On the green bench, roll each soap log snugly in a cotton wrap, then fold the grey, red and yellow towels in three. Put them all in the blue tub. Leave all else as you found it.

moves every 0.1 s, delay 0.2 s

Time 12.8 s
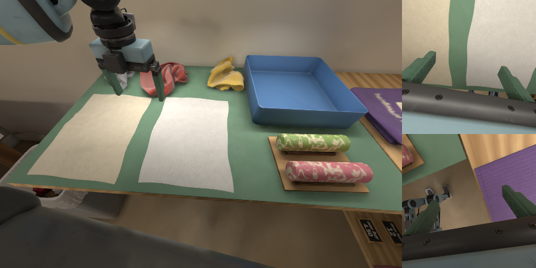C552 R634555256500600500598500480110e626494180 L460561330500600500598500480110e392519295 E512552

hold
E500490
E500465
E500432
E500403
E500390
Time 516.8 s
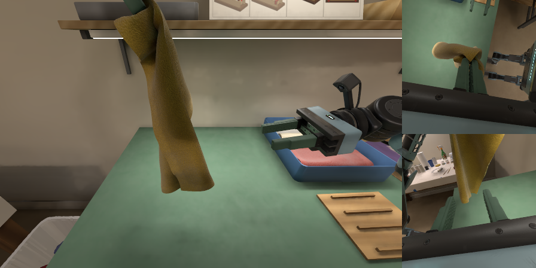C533 R534544313402518499499500600049e633556255 L479492317553585501502500400003e414499274 E500533

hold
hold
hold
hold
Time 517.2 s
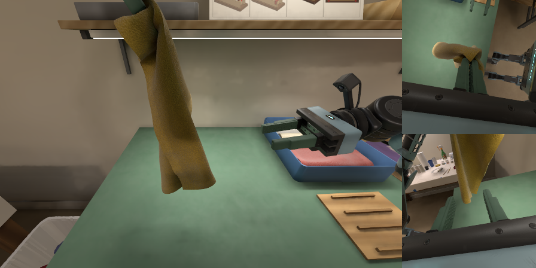C533 R534544313402518499499500600049e633556255 L479492317553585501502500400003e414499274 E500533

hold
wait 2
E500492
E500469
E500440
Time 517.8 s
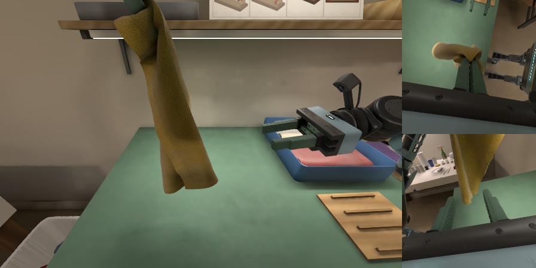C533 R534544313402518499499500600049e633556255 L479492317553585501502500400003e414499274 E500533

E500423
E500428
E500452
hold
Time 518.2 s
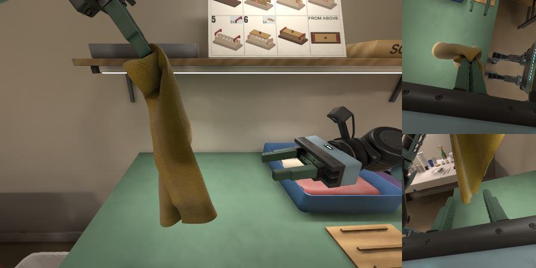C519 R534550312402518499499500600049e633562254 L479498316553585501502500400003e414505273 E500519

hold
hold
hold
hold
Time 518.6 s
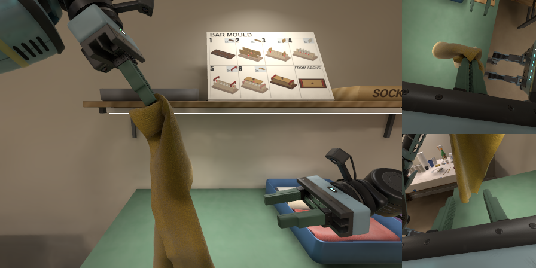C512 R534553313402518499499500600049e633565254 L479501316553585501502500400003e414508273 E500512

hold
hold
hold
hold
hold
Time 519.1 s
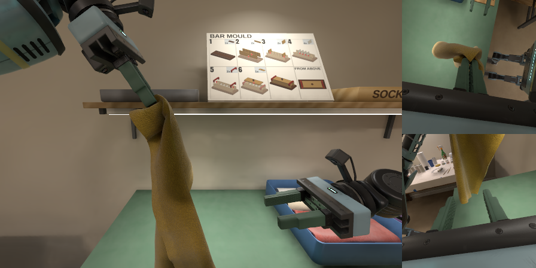C512 R534553313402518499499500600049e633565254 L479501316553585501502500400003e414508273 E500512

hold
hold
hold
hold
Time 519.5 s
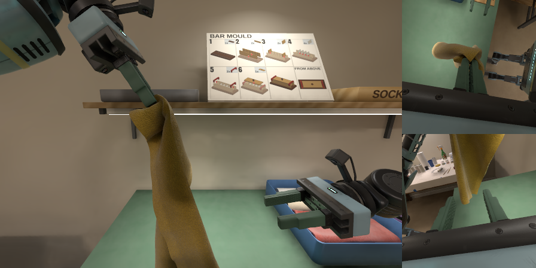C512 R534553313402518499499500600049e633565254 L479501316553585501502500400003e414508273 E500512

hold
hold
hold
hold
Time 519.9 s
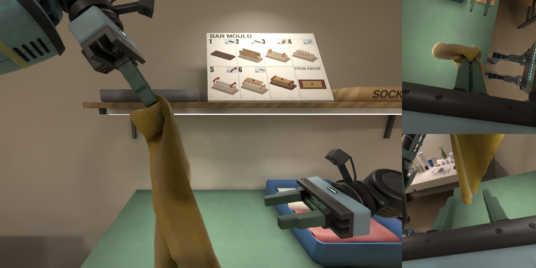C512 R534553313402518499499500600049e633565254 L479501316553585501502500400003e414508273 E500512

hold
E500501
E500514
E500541
E500572
E500592
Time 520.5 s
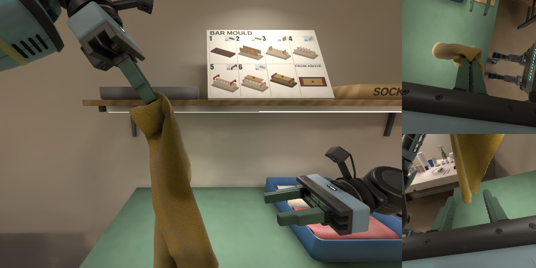C515 R534552312402518499499500600049e633564254 L479499316553585501502500400003e414506273 E500515

E500591
E500570
hold
hold
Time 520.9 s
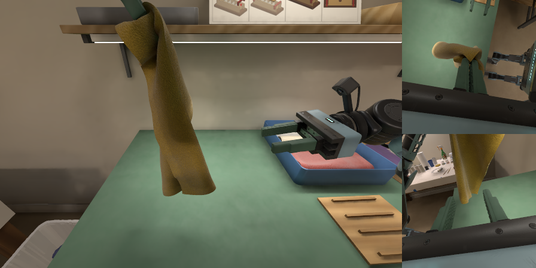C537 R534543314402518499499500600049e633555256 L479490317553585501502500400003e414497274 E500537

hold
hold
hold
hold
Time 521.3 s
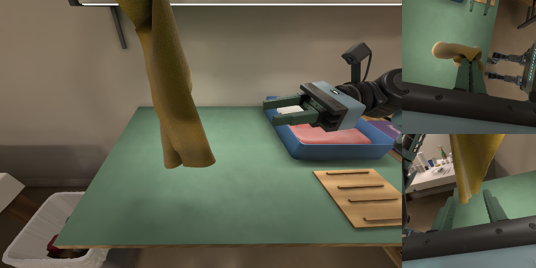C540 R534541314402518499499500600049e633553256 L479489318553585501502500400003e414496275 E500540

hold
hold
hold
hold
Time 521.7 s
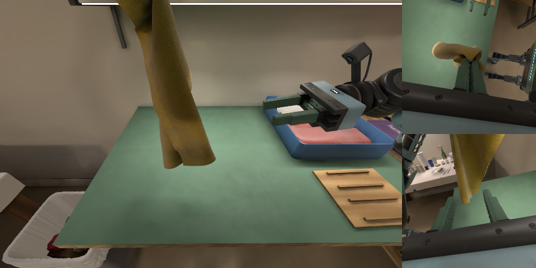C540 R534541314402518499499500600049e633553256 L479489318553585501502500400003e414496275 E500540

hold
hold
hold
R498506500e498511501
R496513500500500501500e496517502
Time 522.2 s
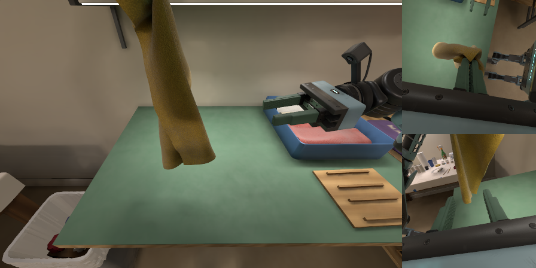C540 R534541314402518499499500600049e633553256 L479489318553585501502500400003e414496275 E500540

R495519500499500502500e497516500
R494522500500500502500
R494525500500500502500 L500500499
R493527500500500502500
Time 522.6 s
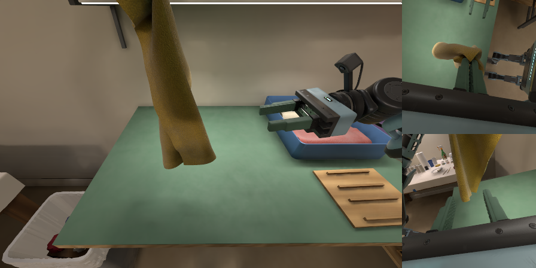C540 R532547314401516499499500600049e632560256 L479489318553585501502500400003e414496275 E500540

R493527500
R493527500500500501500
R493526500500500502500e495518498
R494525500500500502500e494520498
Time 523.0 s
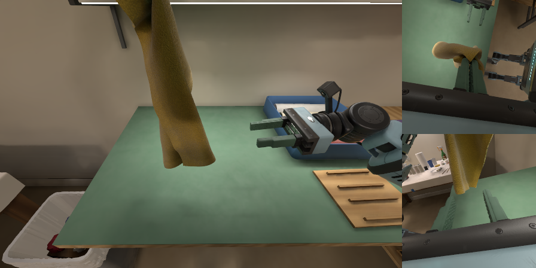C540 R529559314401513499499500600049e631567255 L479489318553585501502500400003e414496275 E500540

R495520500
R496515500500500501500
R498508500
R499503500
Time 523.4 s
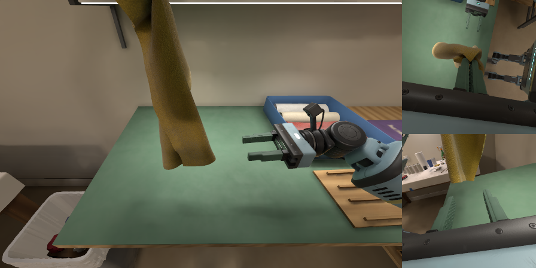C540 R527568314401511499499500600049e629573255 L479489318553585501502500400003e414496275 E500540

hold
hold
hold
hold
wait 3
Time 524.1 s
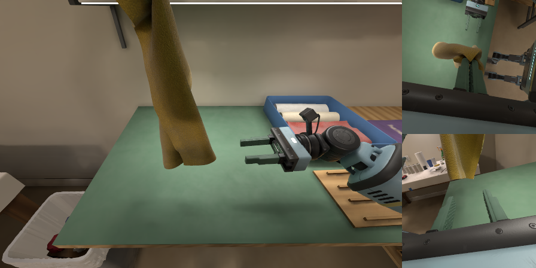C540 R526570314401510499499500600049e628574255 L479489317553585501502500400003e414496275 E500540

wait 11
R506498500500500498500 L503500501501502500500
R513495501500500496500 L506501501501503500500
R518492501500500495500 L509502501502504500500
R522491501500500493500 L510502502503504499500
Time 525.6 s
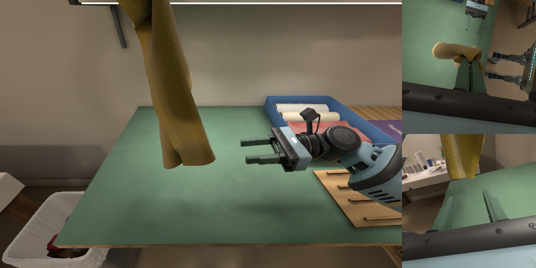C540 R528569314401512499499500600049e630572254 L480489318553585501500501400003e415496275 E500540

R526489502500500491500 L512502502503505499500
R529488503500500490497e510478494 L513503502503505500500
R531488503500500489497e509477495 L514504503504506500500
R533488503500500488500e508479495 L515504503504507500500
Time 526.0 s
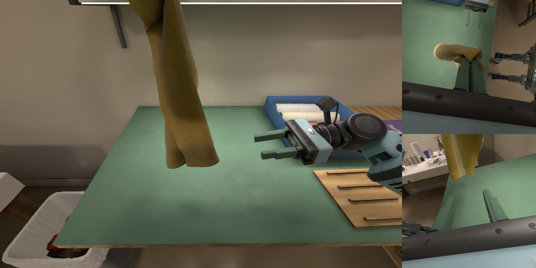C540 R538565315403524499499500600047e634564252 L484490319553585500493505400003e418496277 E500540

R532489502500500487500 L516504503504507500500
R530489503500500487500 L517504503505507500500
R527490504501500487500 L517504503505507500500
R525492504501500487497 L515504503504507500500
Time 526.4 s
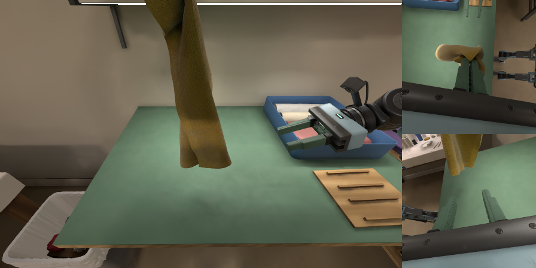C540 R552560317409541499499500600046e636556250 L491491320553585500484511402003e423497278 E500540

R524493504501500487500 L515504503504507500500
R522494504501500487500 L516505504505507500500e510499501
R520494504501500487500 L516505504505507500500
R519495505502501487500 L515504503505507500500
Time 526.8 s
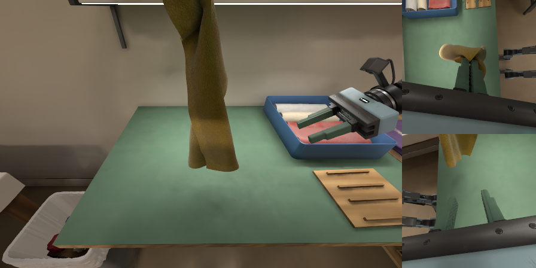C540 R563557318418558500499499600043e636551252 L498493321553585500473517405003e428497280 E500540

R518496505502500487500 L514505503504507500500
R517496505501500488500 L514505503504507499500
R513497504501500489500 L515506503505507499500
R510498504501500491497 L515506503505507500500
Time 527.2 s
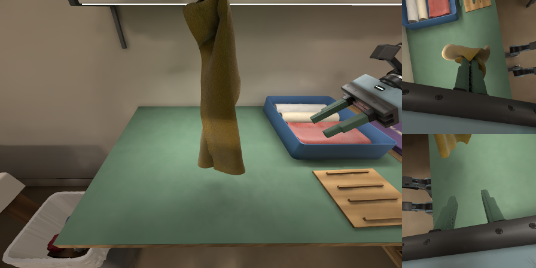C540 R571555321431572502499496600043e635547255 L504496323553585500463523410003e433498281 E500540

R507499503501500493500 L514505503504507500500
R506499502501501494500 L514505504504507500500
R503500501 L514506504505507500500
R501500501500500499500 L513506503505507500500
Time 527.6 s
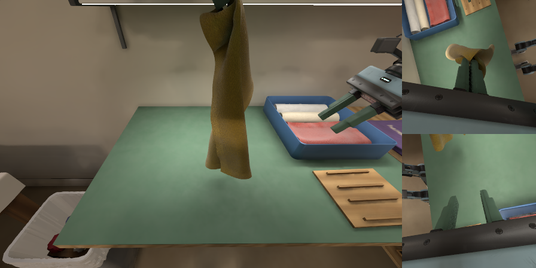C540 R576554322441580503499495600040e634545257 L511498324553585500454529416003e439499282 E500540

L511505503504506500500
R500500500 L510505503503505500500
L509505502503505500500
L508504502503504500500
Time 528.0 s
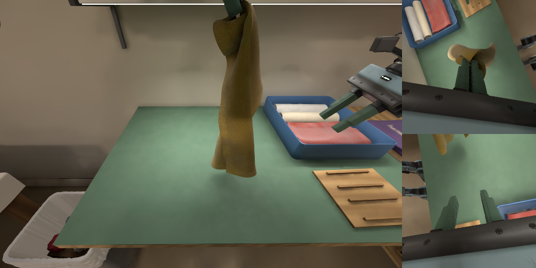C540 R576554323442582504499495600040e634545257 L516501326553585501446534423003e443500282 E500540

L507503501503504500500
L505502501502503500500
hold
hold
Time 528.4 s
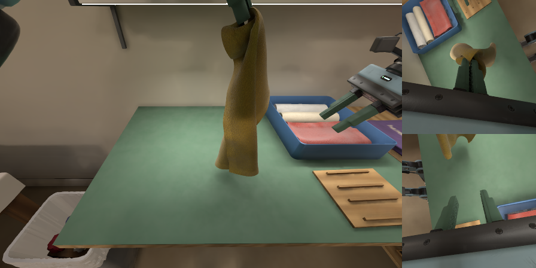C540 R576554322442582504499495600040e634545257 L519503327553585501441537428003e446501282 E500540

L500500500
hold
L500500500500501500500
hold
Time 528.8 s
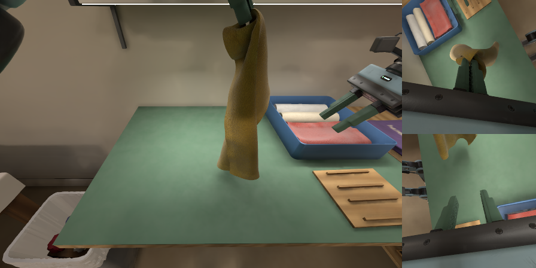C540 R576554322442582504499495600040e634545257 L520503327553585501441537428003e446501282 E500540

hold
hold
E500501
E500511
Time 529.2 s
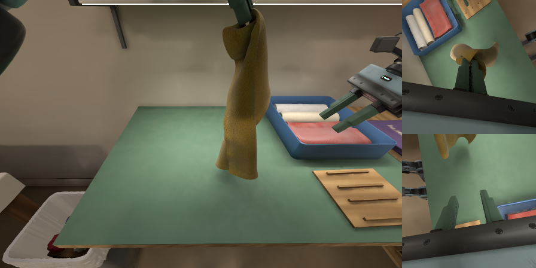C540 R576554322442582504499495600040e634545257 L520503327553585500441537429003e446501282 E500540

E500527
E500535
E500528
hold
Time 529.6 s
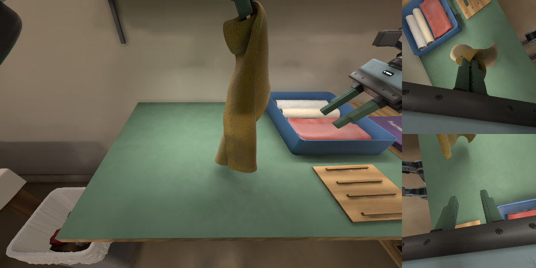C544 R576553323442582504499495600040e634544258 L520501328553585500441537429003e446500283 E500544

hold
hold
hold
hold
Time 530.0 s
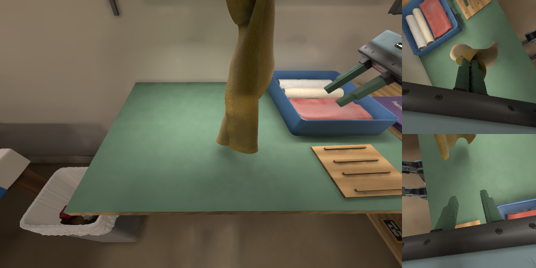C548 R576551324442582504499495600040e634542258 L520500328553585500441537429003e446498284 E500548

hold
L500504501
L499510501
L497513502e487506504
Re501495499 L495514503
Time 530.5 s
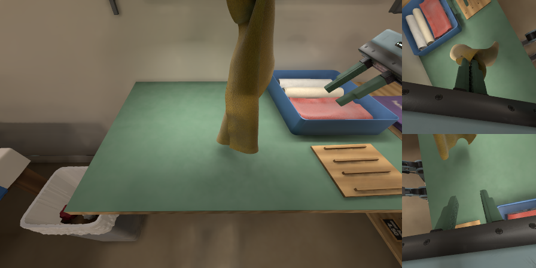C548 R576551324442582504499495600040e634542258 L520501329553585500441537429003e445499285 E500548

L494515502
L492517502
L488518502500500499500
L485517502
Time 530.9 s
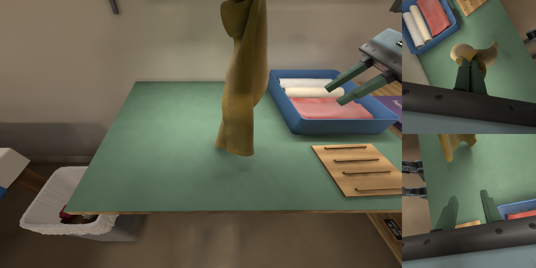C548 R576550324442582504499495600040e634540258 L518507329553585500441537429003e439503287 E500548

L481516502
L479516502500500499500e472511502
L478518501
L477519500500501499500
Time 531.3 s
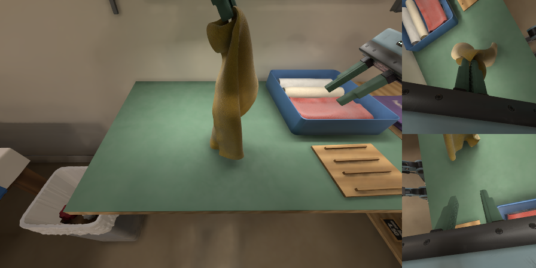C548 R576551324442582504499495600040e634540258 L511515330554584501441538429003e427508289 E500548

L477521500500501499500
L477521500500500498500
L477521500
L477522500500500499500
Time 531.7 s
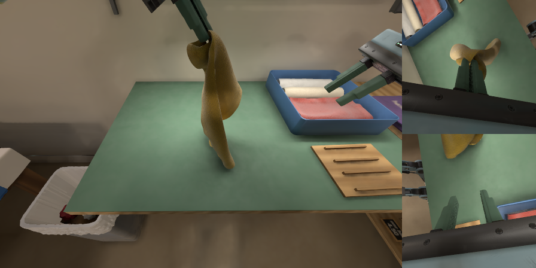C548 R576551324442582504499495600040e634541258 L501524331555583501442539429003e415516289 E500548

L478522499e476514495
L478522499499501499500e476512493
L478522499500501498500e476516493
L478522500e478516493
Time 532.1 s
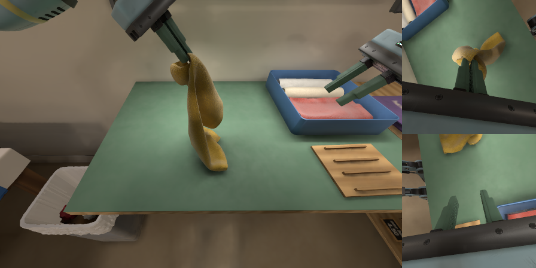C548 R576551324442582504499495600040e634540258 L491533330557582501443540429003e404522287 E500548

L478522500500500499500
L478522500
L478522500500500499500
L478523499500500498500
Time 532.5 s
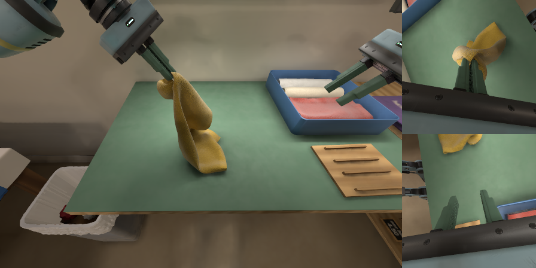C548 R576551324442582504499495600040e634540258 L481543330558581501443541429003e394530283 E500548

L477523499
L477522500500500499500
L478522500
L478522500500500499500e483510486
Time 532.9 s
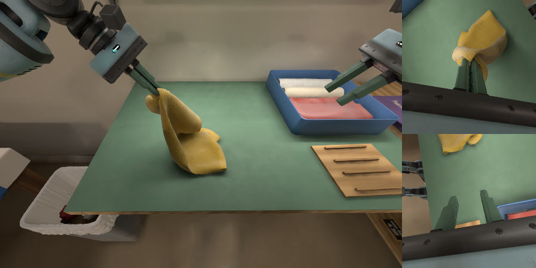C548 R576551324442582504499495600040e634540258 L471553330560580501444543429003e386537279 E500548

L478522500
L477522499500500499500
L478522499
L478522500500500499500
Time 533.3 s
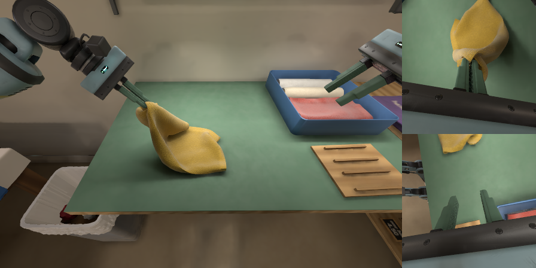C548 R576551324442582504499495600040e634541258 L462563330561579501445543429003e379542273 E500548

L478522500
L478522500500500499500
L479521499
L480520499
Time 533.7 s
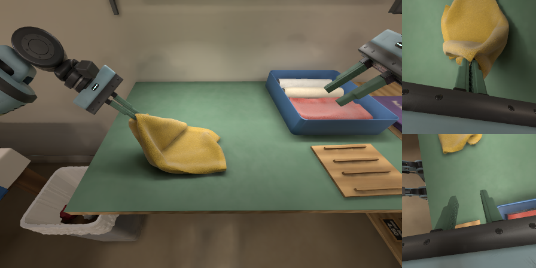C548 R576551324442582504499495600040e634541258 L452572330562578501446544429003e374547267 E500548

L482518500500500499500e492504490
L483516500
L484515500
L486514499
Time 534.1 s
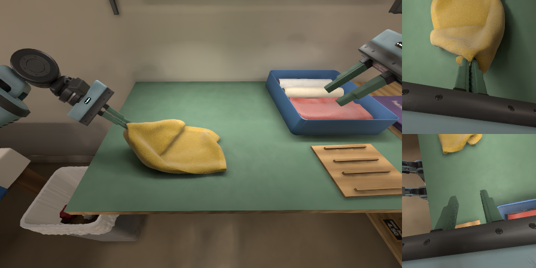C548 R576551324442582504499495600040e634540258 L444581330563577501446545428003e371549263 E500548

L488513500500500499500
L489511500
L490509500
L492508500
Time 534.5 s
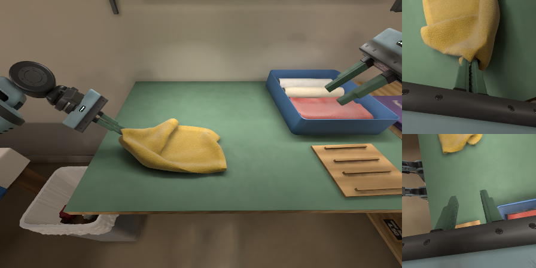C548 R576550324442582504499495600040e634540258 L438587330564577501447545428003e369551260 E500548

L495505500
hold
L500500500
hold
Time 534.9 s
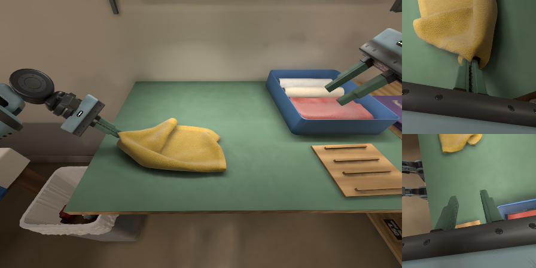C548 R576550324442582504499495600040e634540258 L435589330564577501447545428003e369552259 E500548

R499500500
R494502502500500499500
R487505504500500497500
R481508506500500496500
R478509508500500496500
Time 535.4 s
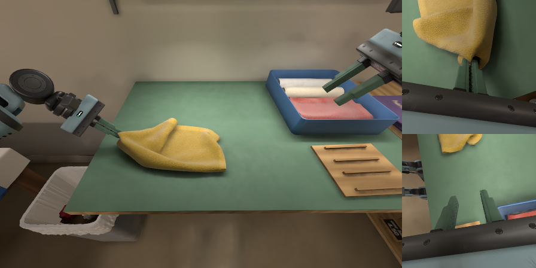C548 R574552325444583504499495600040e633541260 L435589330564577501447545428003e369552259 E500548

R474512509500500496500
R471514510500500495500
R469515510500501494500
R469516510500501494503
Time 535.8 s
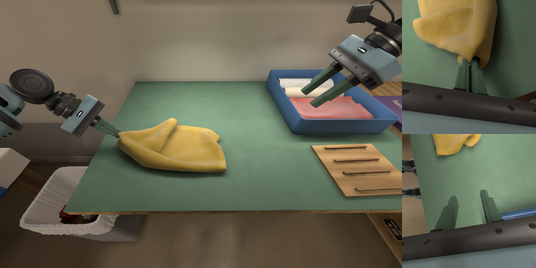C548 R562557328450586504499495600040e627541267 L435589330564577501447545428003e369552259 E500548

R469517510500500494500
R469518510500500494500
R470518510501500494500e479500518
R471519510501501494500e479499517
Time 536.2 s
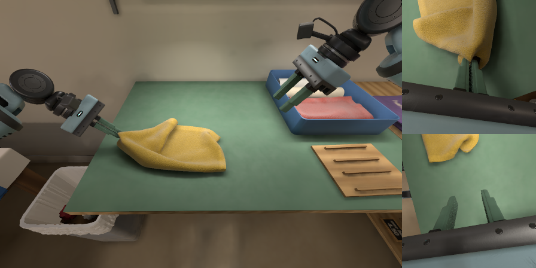C548 R549564333458591504499495600043e618542276 L435589330564577501447545428003e369552259 E500548

R471520509500501494500e477502517
R471521509500500494500e475504517
R472521509500500495500e475502516
R474521508500500495503
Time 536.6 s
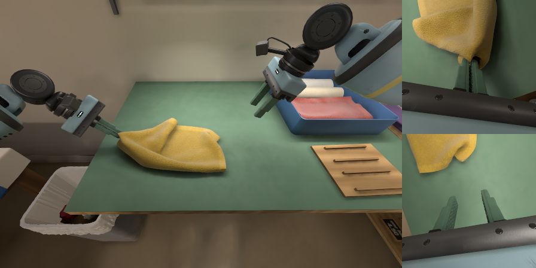C548 R536573337466594504499495600043e608543284 L435590330564577501447545428003e369552259 E500548

R477519507501501495500
R480517506501501495500
R484515505500500496500
R488511503
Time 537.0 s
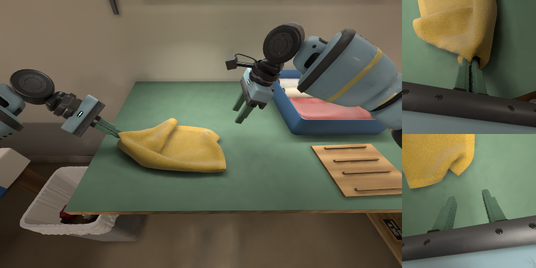C548 R526581340474596505499495600046e598545289 L435590330564577501447545428003e369552259 E500548

R494506502500500499500
hold
hold
hold
